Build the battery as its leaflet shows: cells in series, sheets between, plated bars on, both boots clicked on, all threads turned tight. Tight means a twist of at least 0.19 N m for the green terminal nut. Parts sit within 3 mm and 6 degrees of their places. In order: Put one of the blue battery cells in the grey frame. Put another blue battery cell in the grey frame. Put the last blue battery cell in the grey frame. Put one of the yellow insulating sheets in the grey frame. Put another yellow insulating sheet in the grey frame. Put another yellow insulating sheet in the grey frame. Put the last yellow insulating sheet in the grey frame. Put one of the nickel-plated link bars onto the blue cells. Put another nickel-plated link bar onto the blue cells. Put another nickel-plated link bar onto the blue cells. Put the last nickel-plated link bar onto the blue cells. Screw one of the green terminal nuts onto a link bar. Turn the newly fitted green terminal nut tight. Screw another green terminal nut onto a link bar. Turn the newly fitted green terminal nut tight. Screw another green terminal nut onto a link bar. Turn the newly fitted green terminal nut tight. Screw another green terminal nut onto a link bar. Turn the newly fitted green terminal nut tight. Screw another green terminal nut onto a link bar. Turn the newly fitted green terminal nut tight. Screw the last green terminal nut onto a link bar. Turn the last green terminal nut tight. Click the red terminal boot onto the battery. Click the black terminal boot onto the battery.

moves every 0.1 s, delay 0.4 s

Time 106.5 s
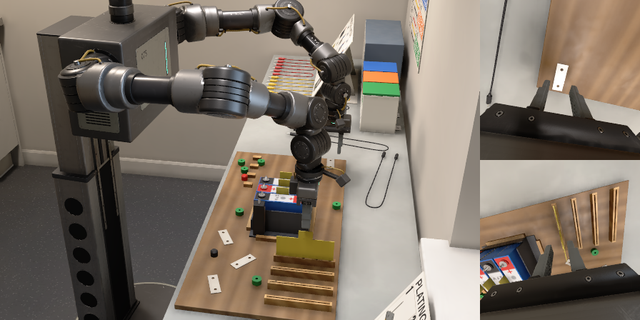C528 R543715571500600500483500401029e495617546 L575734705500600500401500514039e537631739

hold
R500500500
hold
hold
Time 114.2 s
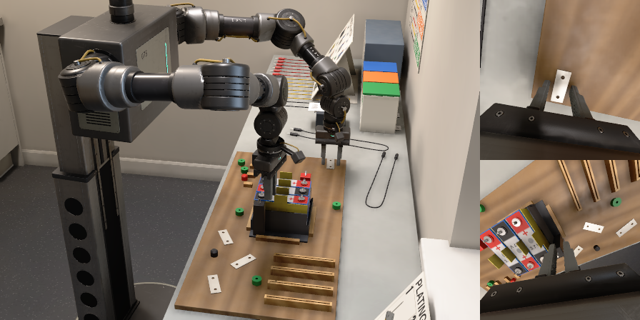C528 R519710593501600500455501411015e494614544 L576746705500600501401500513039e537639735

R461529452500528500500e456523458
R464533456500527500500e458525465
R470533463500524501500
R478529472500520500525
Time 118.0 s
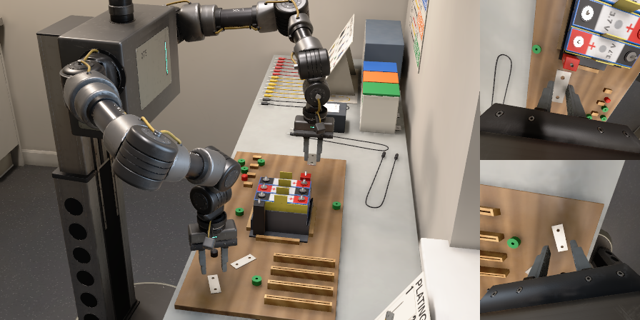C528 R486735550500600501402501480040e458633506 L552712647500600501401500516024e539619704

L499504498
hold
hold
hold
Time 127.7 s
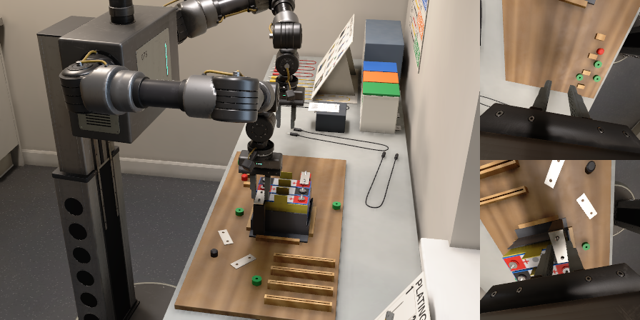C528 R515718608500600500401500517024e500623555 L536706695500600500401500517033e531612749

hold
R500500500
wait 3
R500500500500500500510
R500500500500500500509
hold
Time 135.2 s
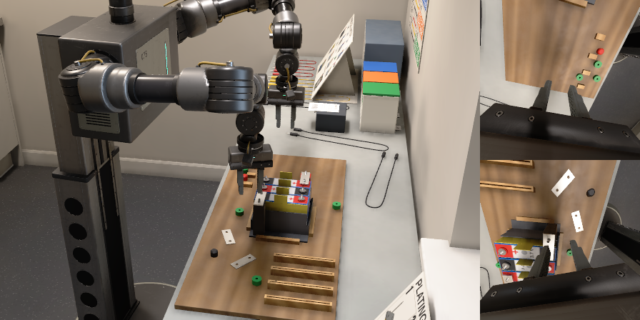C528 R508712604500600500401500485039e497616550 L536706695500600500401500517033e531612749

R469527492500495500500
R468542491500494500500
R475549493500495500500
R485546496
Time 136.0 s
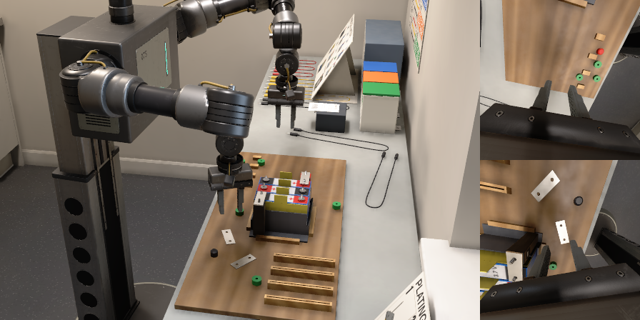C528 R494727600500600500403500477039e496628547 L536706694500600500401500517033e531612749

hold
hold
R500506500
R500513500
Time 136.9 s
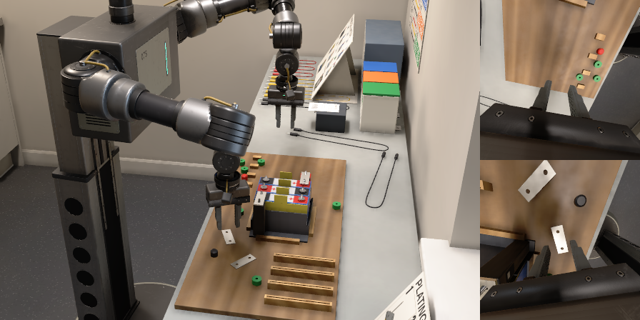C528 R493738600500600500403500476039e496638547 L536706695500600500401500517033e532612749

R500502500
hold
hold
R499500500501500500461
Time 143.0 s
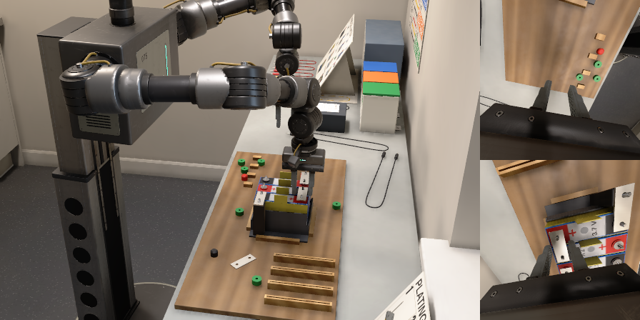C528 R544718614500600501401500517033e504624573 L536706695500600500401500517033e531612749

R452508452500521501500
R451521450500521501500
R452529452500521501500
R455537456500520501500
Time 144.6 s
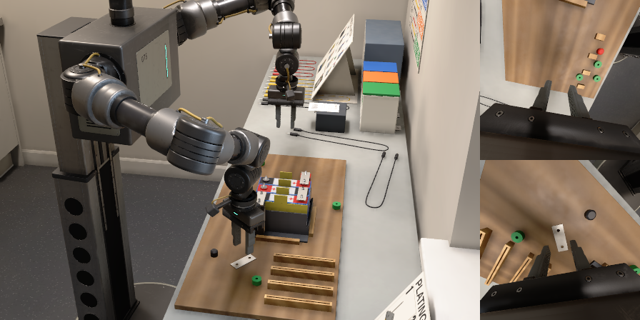C528 R503734572500600500436500576039e481636524 L536706695500600500401500517033e531612749

R500506500
R500514501
R499524501
R500528501
R500524500
R500515500
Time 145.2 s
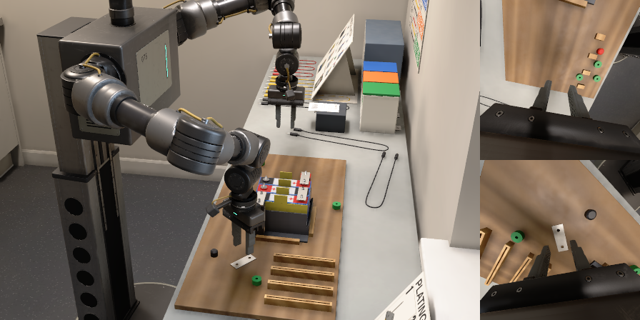C528 R503735572500600500435500576039e481636524 L536706695500600500401500517033e531612749

hold
hold
R500501500
R500501500499501500500
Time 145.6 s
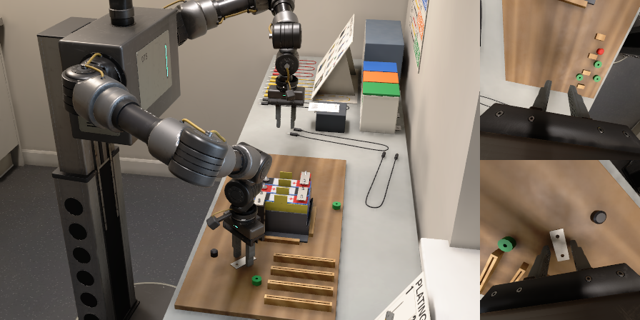C528 R504745572500600500435500576039e481643526 L536706694500600500401500517033e531612749

hold
R500501500500500500500
R500501500500500500461
hold
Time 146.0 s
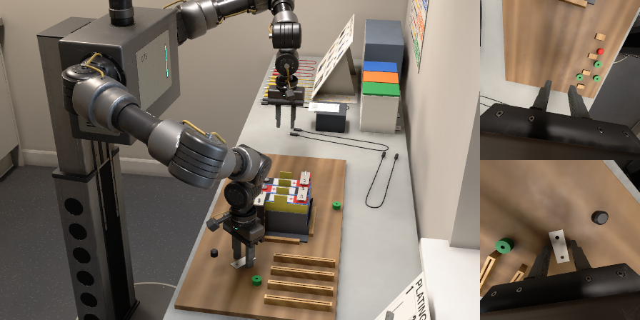C528 R503746573500600500436500576039e481644526 L536706695500600500401500517033e531612749

hold
hold
hold
hold
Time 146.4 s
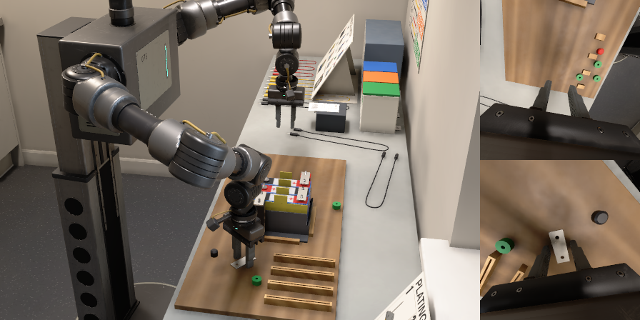C528 R503746573500600500436500577039e481644526 L536706695500600500401500517033e531612749

hold
R500501499500500500500
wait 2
R500496499
R500490500500499500500
R501479503500498500500
R502468508500496500500e505475502
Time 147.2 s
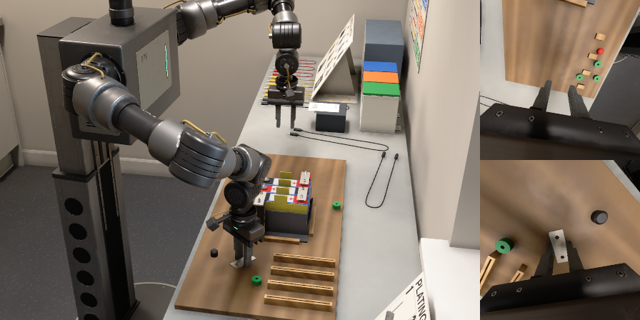C528 R503746573500600500436500577024e482644526 L536706695500600500401500517033e531612749

R504455515500493500500e510465508
R506447523500490500500
R510443533500487501500
R512446543500485501500
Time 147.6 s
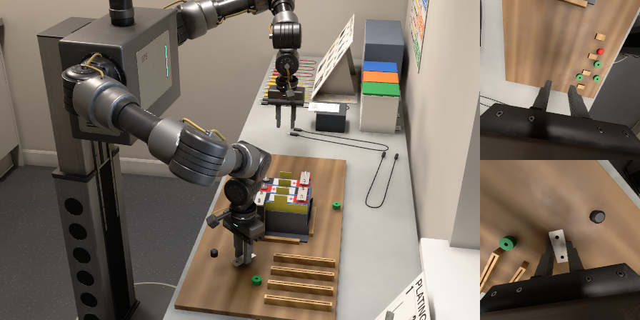C528 R504742573500600500435500576024e482642526 L536706694500600500401500517033e531612749

R515455553500483501500e527457547
R516464560500481500500e528459557
R518476565500479500500e527471561
R518487567500479500500e525488563
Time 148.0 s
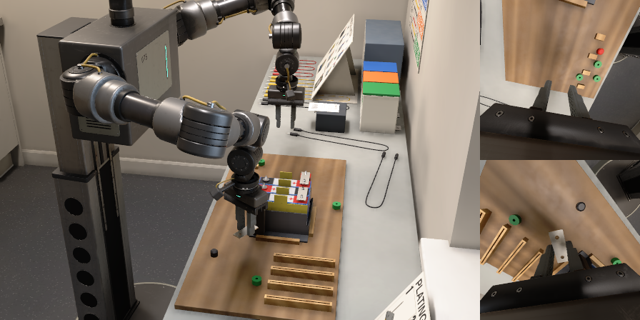C528 R506723581501600500426500568024e486628530 L536706694500600500401500517033e531612749

R517500562500480500500e521500559
R516508554500481500500e517508553
R512515541501484500500e512512543
R508515530501488499500
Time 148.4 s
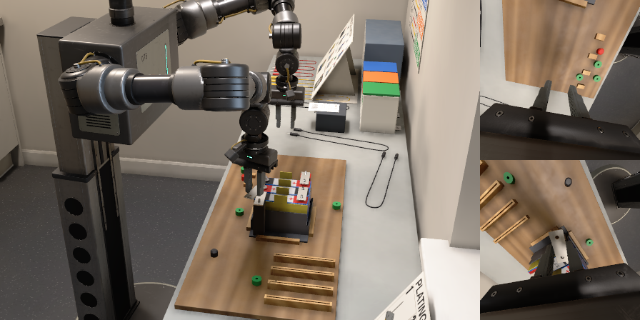C528 R512708603500600499412500547024e496613551 L536706695500600500401500517033e531612749

R504512516501493499500
R502508507500496499500
hold
R500502500
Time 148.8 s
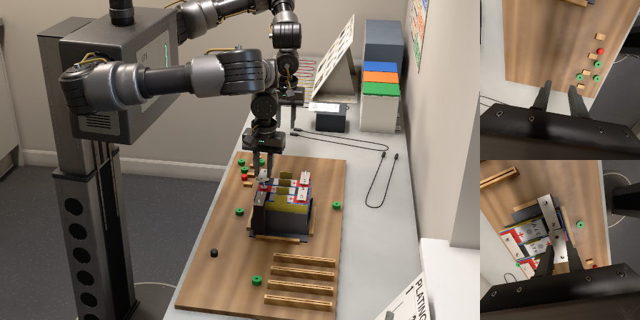C528 R517710625499600499403499523024e503615572 L536706695500600500401500517033e531612749

hold
hold
hold
hold
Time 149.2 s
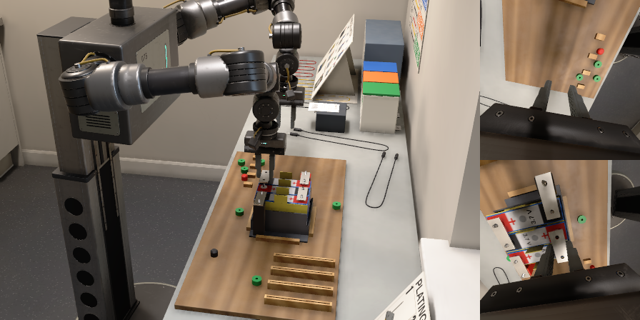C528 R518714629500600500401500517024e504617577 L536706694500600500401500517033e531612749

R500500500
R500502500
R500503501
R500505500
R500505500
R500505500
R500505500
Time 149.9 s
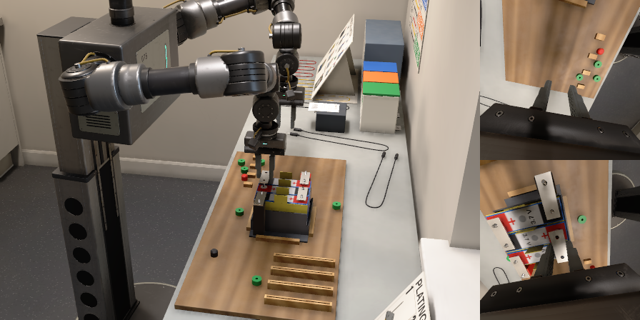C528 R518714629500600499401501517024e504618577 L536706695500600500401500517033e531612749

R499505500
R500506500
R500505500
R500504500
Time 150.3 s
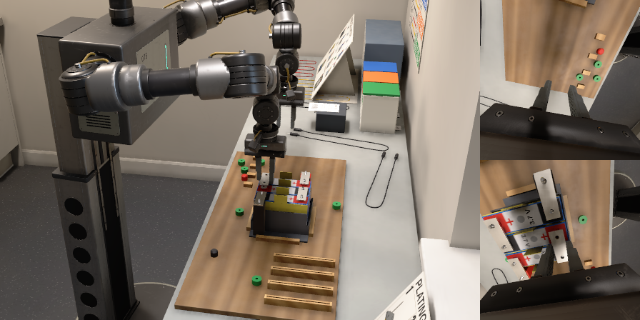C528 R519716629500600499401501517024e504619577 L536706695500600500401500517033e531612749

R500504500
hold
hold
hold
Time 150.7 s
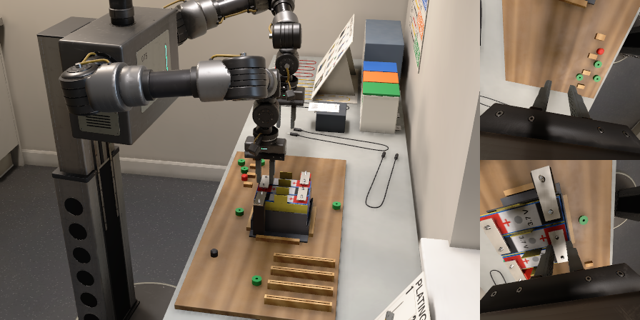C528 R519719629500600499401500517024e505621577 L536706695500600500401500517033e531612749

R500500500
hold
hold
hold
R500500500500500500510
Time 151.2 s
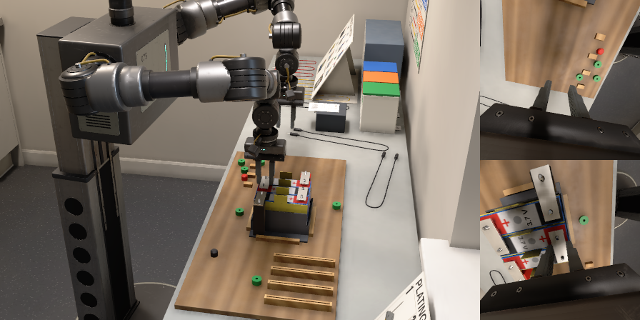C528 R519719629501600500401501517024e505621577 L536706695500600500401500517033e531612749

R500500500500500500509
hold
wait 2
R500500500
hold
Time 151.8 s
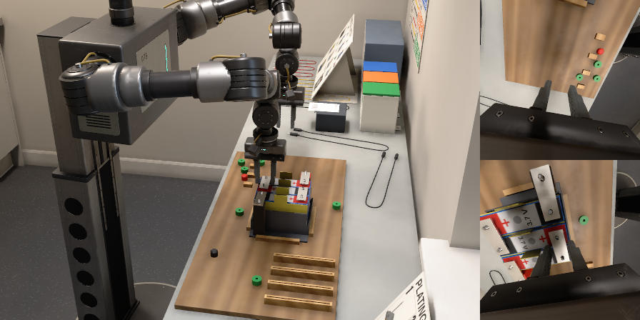C528 R519719629500600500401501517034e505621578 L536706695500600500401500517033e531612749

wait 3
R499497499500499500500
R499492497500497500505 L499500499500499500500
R498483489500490500500 L497501495500495500500
R498477478501481500500 L494502489500488500500
R496477462501471501500 L487504476500477500500
R495482448500463501500 L480507463500467500500
R493494436500459500500e481482450 L472511448500459500500
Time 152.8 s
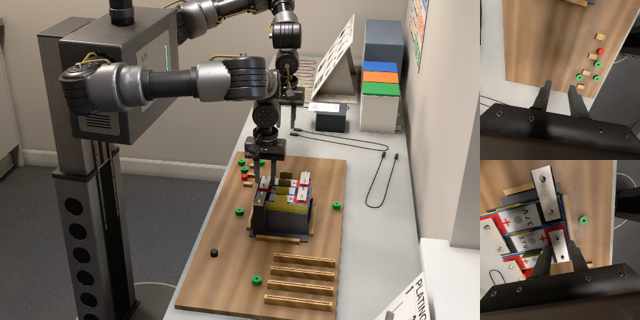C528 R519718629500600499401500515033e504620577 L536706695500600500401500516033e531612749

R493506430500457500500 L467514439500455500500
R492515429500458500500 L464516435500454500500e512512424
R493520429500459500500 L463517434500454500500e506515421
R492524430500460500500 L463519434499455500500e499518420
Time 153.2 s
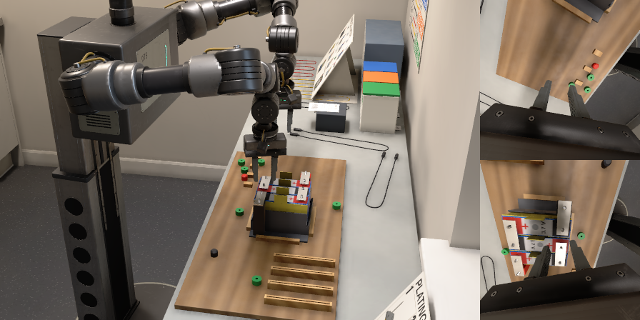C528 R518710617500600500402500481038e501612565 L532708687500600500401500489033e535613741

R493527431500460500500e471522449 L463521435499455500500
R493530433500459500500e471528454 L465525438500455500500
R493532436500459500500e468536455 L468529442500455500500
R494529446500461500500e472532465 L473530451499459500500
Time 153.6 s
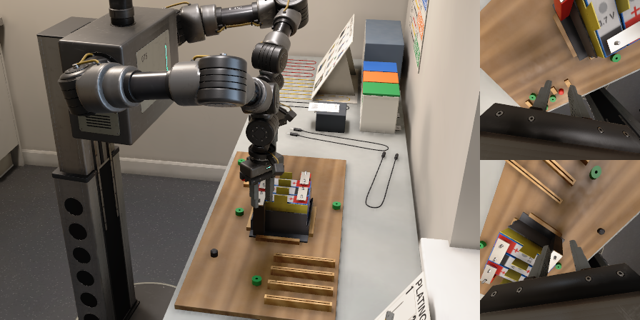C528 R515714590500600500427500432038e492611544 L519714662500600501424500435033e540618713

R495525458499467500500e478529475 L480528464499467500505
R497518474499477500500 L488522480499478500500
R498511486499485500500 L495515491500487499500
R500505495 L499508498
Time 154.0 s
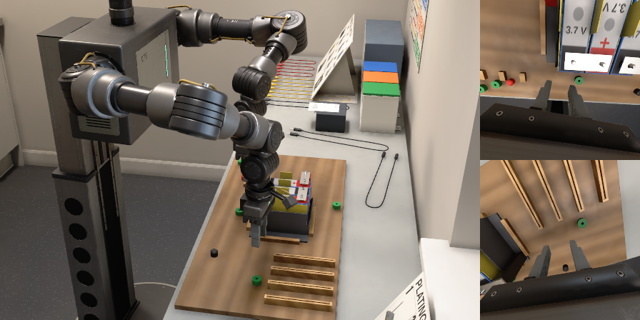C528 R513726563500600501473501404038e481620525 L506723638500600501474501403033e536629684

hold
L500500500499500500500
hold
hold
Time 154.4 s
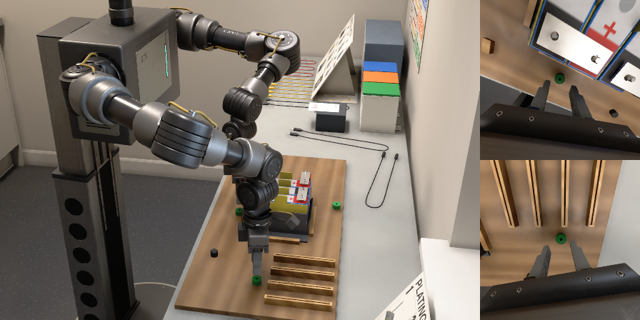C528 R512733551499600500507500400038e475628518 L500732627500600500508500400038e531638673

hold
hold
L500506501
L500514501
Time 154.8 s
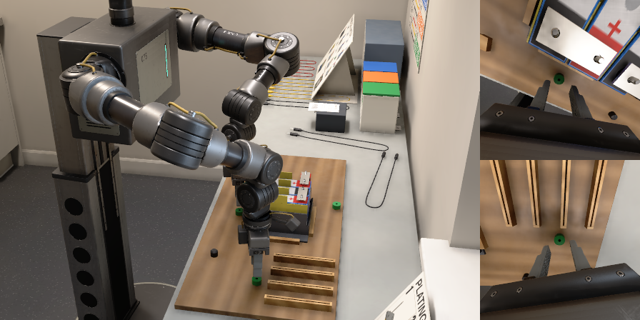C528 R512734550499600500509500400038e475629518 L500733627500600500509500400038e531639673

L500523502501500500500
L501526502
L500522501
L500514501
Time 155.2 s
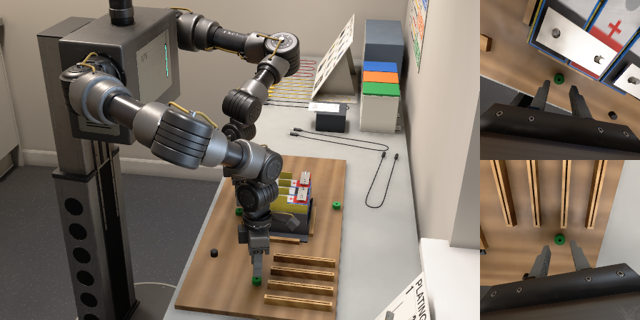C528 R512734550499600500509500400038e475629518 L500734627500600500509500400038e531639673

L500507500
hold
L500500500
hold
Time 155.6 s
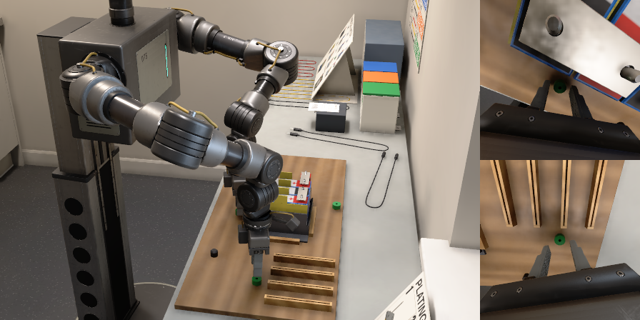C528 R512734551499600500509500400038e475629518 L500742628500600501509501400038e530646672

hold
L500500500500500500462
hold
hold
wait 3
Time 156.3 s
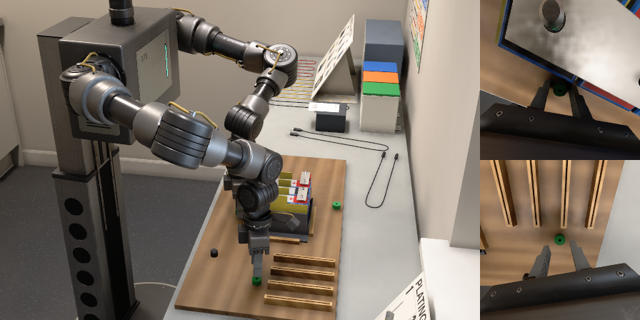C528 R512734551499600500509500400038e475629518 L500744628500600500509500400038e530647672

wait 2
L500495500
L500489501500499500500
L501478501500496500500
L502468501500491500500e505475503
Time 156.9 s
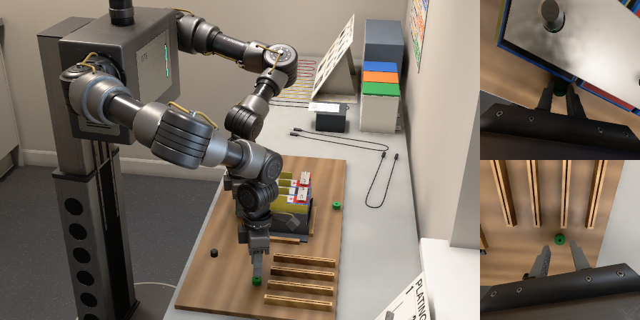C528 R512734551499600500509500400038e475629518 L500744628500600501509501400024e530647672

L504459501500483500500e505460502
L506453502500474500500e505454504
L510453504500463501500e504452509
L513456505500454501500e504457513
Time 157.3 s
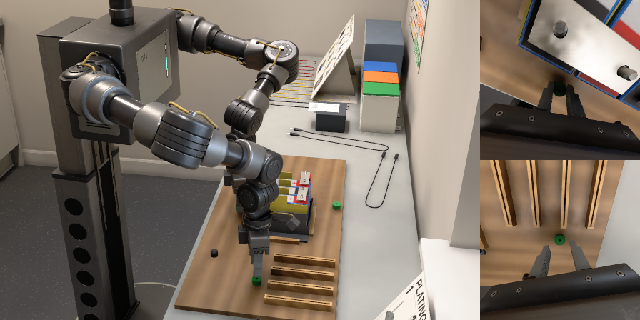C528 R512734550499600500509500400038e475629518 L500739628500600500512500401024e530645673

L517466507500448501500e504466516
L518474507501446501500e503472515
L520481507501444501500e504482516
L520486506500444500500e504491515
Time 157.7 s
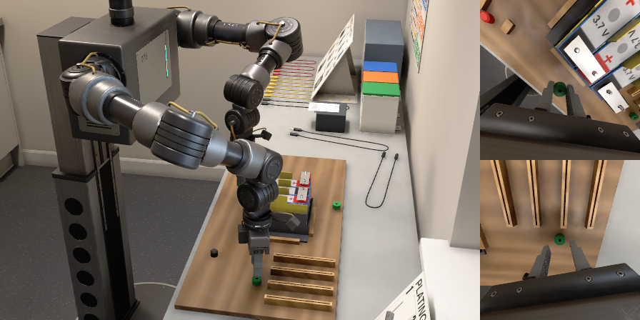C528 R512734550499600500509500400038e475629518 L503721629500600500549500413024e532628675

L519491506500444500500e506497517
L518496507500445500500e502492511
L516500506500449500500e502495509
L513503505500456500500
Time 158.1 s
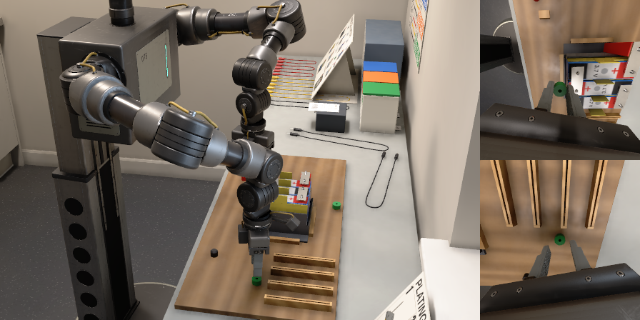C528 R512734551499600500509500400038e475629518 L510712632499600500594501467024e533617681

L509505503500464500500
L507507503500474500500
L504506501500484500500
L502504501500492500500
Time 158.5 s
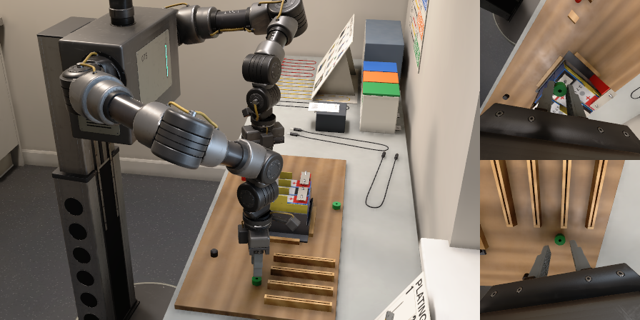C528 R512734551499600500509500400038e475629518 L517710634499600500593501536024e535615686

L500502500500497500500
hold
hold
hold
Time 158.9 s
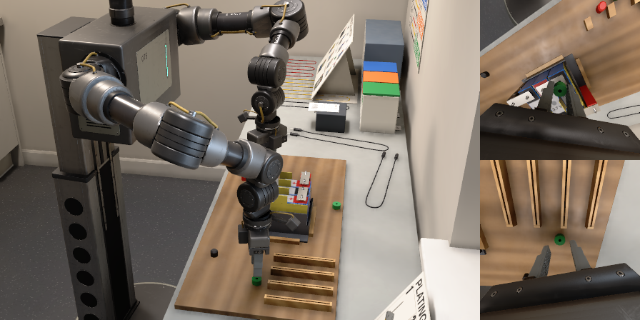C528 R512734551499600500509500400038e475629518 L520713635499600499577501564024e536618688

hold
L499500500
L498501500
L498503500
L499505500
L500506500
L500506500
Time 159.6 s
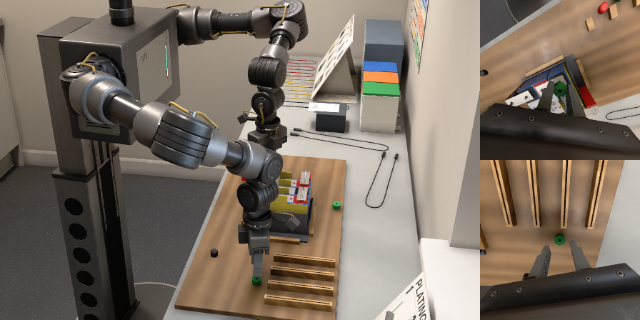C528 R512734551499600500509500400038e475629518 L519713635499600499576501565024e536619688

L500506500
L500506500
hold
L500500500
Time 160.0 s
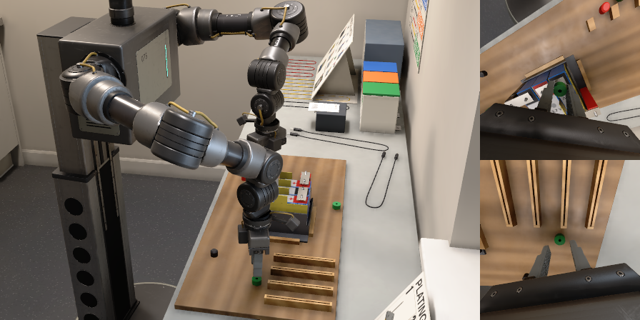C528 R512734551499600500509500400038e475629518 L519715635499600500576501565024e536620688

hold
hold
hold
hold
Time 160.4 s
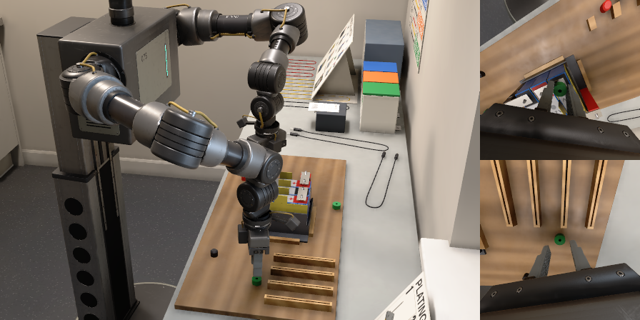C528 R512734551499600500509500400038e475629518 L519716635500600500576500565024e536622687

hold
L500500500500517500500
L500500500500536500500
L500500500500552500500
L500500500500558500500e497488495
L500500500500562500500
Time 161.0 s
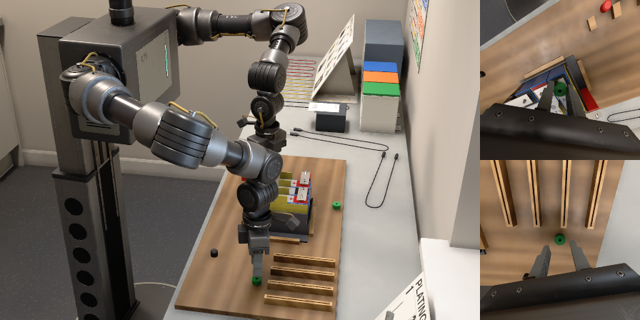C528 R512734551499600500509500400038e475629518 L519716635500600500576501565024e536622687

L500500500500562500500
L500500500499563500500
L499500500499563500500e496486496
L499500500499563500500
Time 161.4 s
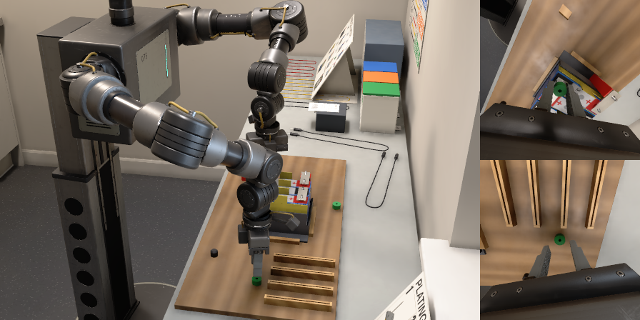C528 R512734551499600500509500400038e475629518 L519716635499600500599501511024e536619686

L499500500500562500500
L499500500500563500500
L499500500499563500500e495489494
L499500500499564500500
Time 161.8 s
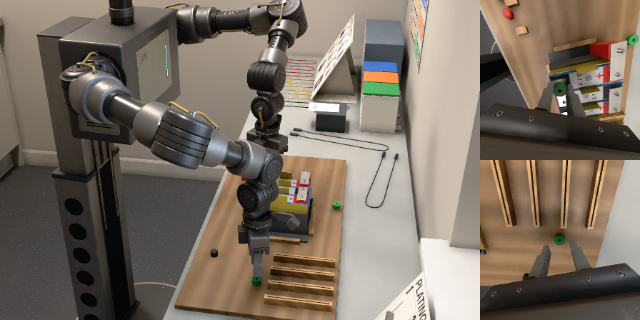C528 R512734551499600500509500400038e475629518 L519716635500600500575500434024e534614685

L499500500499563500500
L499500500500563500500e494489493
L499500500500563500500
L499500500499563500500
